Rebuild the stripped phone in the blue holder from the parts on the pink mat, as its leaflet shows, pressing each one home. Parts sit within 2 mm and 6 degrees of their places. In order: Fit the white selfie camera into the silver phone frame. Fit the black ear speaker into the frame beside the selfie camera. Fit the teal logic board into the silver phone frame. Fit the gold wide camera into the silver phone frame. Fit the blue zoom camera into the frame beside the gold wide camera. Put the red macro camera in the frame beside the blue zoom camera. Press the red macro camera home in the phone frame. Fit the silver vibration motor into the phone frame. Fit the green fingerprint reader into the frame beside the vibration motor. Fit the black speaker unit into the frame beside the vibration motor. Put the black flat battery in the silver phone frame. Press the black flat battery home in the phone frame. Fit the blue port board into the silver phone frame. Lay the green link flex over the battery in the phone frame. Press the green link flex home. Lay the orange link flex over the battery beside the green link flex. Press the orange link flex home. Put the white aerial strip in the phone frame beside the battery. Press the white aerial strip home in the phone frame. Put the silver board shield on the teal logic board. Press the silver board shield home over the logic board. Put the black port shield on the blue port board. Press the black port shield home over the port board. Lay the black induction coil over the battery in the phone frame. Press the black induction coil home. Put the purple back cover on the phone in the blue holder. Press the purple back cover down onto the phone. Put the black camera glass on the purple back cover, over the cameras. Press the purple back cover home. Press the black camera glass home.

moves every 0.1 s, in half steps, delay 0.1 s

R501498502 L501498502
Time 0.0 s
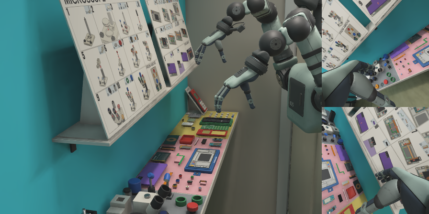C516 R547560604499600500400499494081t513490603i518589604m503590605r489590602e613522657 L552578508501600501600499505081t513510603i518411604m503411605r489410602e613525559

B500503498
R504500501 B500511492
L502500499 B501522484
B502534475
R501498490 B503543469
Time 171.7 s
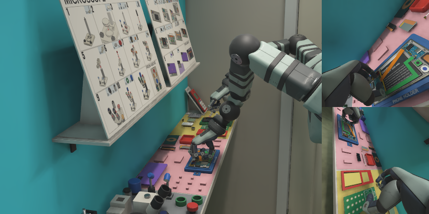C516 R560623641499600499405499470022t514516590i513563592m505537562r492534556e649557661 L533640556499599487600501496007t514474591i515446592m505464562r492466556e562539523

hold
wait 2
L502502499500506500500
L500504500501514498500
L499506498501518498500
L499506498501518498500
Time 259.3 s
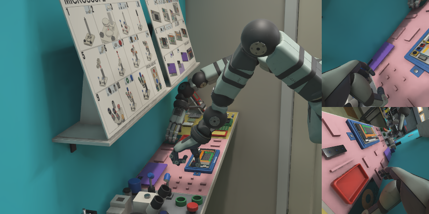C516 R511639617482598504470498405081t512478597i517600597m503601598r489601595e591564633 L517630524500600500595500470021t513484591i514438592m505464562r491466555e562526479

R499502502498500491500
hold
R504498499500500500500
hold
hold
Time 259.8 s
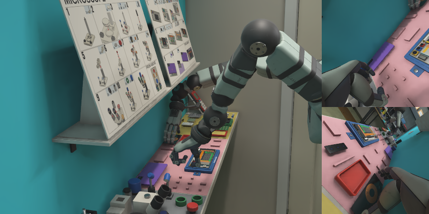C516 R510641618491600501470498405081t512478597i518600597m503601598r489601595e587570629 L517630524500600500595500470021t513484591i514438592m505464562r491466555e562526479

R502502501500504500500
R503506503500506500500
R504508501
R504508499
R502506499
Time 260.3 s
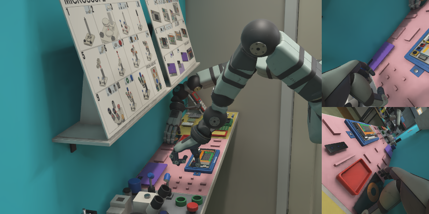C516 R510642619491600501468498405081t512478597i518600597m503601598r489601595e587570629 L517630524500600500595500470021t513484591i514438592m505464562r491466555e562526479

R502504499
hold
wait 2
Rt500503502i500498502m500497502r500498502
Rt500504503i500497503m500495503r500496503
Ri500496503m500495503
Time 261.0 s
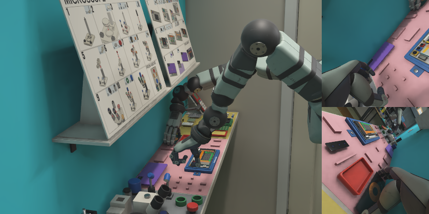C516 R510643619491600501468498405081t512479597i517600597m503601599r489601595e587571629 L517630524500600500595500470021t513484591i514438592m505464562r491466555e562526479

Rt500503502i500494504m500495503r500495503
Rt500503501
Rt500501500i500497501m500499500r500495503
R504502501t500500499r500495503
Rr501500500
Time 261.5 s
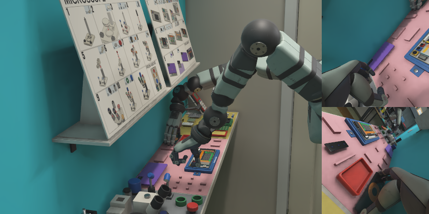C516 R510643619491600501468498405081t512481599i517596601m503596602r489595599e587571629 L517630524500600500595500470021t513484591i514438592m505464562r491466555e562526479

Rt500501500i500499500r500499500
hold
hold
Rr501500500
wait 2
R504498499
hold
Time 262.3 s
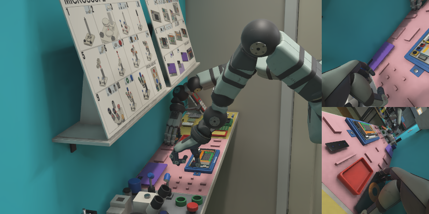C516 R510643619491600501468498405081t513481598i517596600m503598601r490595599e587571629 L517630524500600500595500470021t513484591i514438592m505464562r491466555e562526479

hold
R502496499r499499500
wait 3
R502498499r499502499
hold
hold
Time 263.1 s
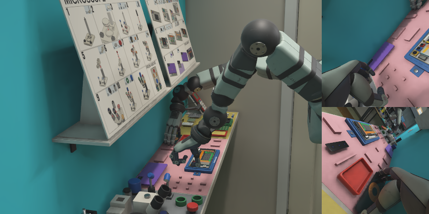C516 R510643619491600501468498405081t513481598i517596600m503597601r489596599e587571629 L517630524500600500595500470021t513484591i514438592m505464562r491466555e562526479

Rr500502499
hold
Rr500502499
Rr500502499
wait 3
R504496499
R504494499
hold
R502492499
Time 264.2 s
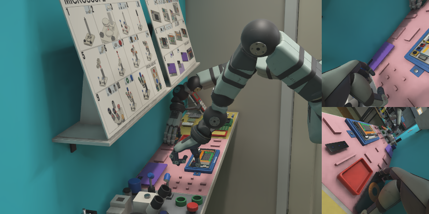C516 R511642619491600501468498405081t513481598i517596600m503597601r488600597e587571629 L517630524500600500595500470021t513484591i514438592m505464562r491466555e562526479

R502490499
R502490499
hold
hold
hold
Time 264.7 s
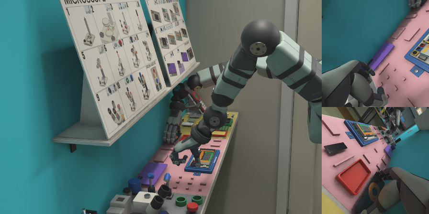C516 R510641619491600501468498405081t513481598i517596600m503597601r488600597e587570630 L517630524500600500595500470021t513484591i514438592m505464562r491466555e562526479

R500496485501500504500
R494492469504500507500
R491486450505500512500
R494484434504500514500
R500482425502500513500e506476502
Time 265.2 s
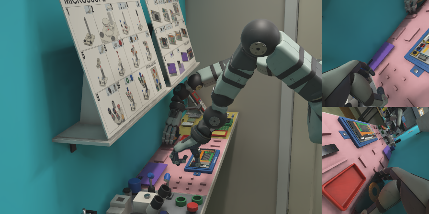C516 R508639610484599504468498405081t513481598i517596600m503597601r488600597e588564630 L517630524500600500595500470021t513484591i514438592m505464562r491466555e562526479

R508482421503498511500e504478499
R518484422504498509500
R526486422502498509500
R533488426500498506500
R539490428501496502500
